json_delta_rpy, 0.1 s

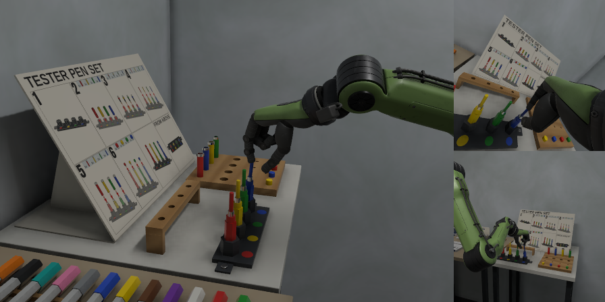R 443 -306 963, 29 -8 -95, 92 -27 30, 8, tips 15 29 124, 16 61 124, 7 43 74, -10 40 66. Camera 269 366 1208, 31 -90 -31, -94 -34 3

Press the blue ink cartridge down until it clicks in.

{"arm": {"grip": 0.06, "index": {"index_x": -0.5, "index_y": 1.2, "index_z": 0.8}}}
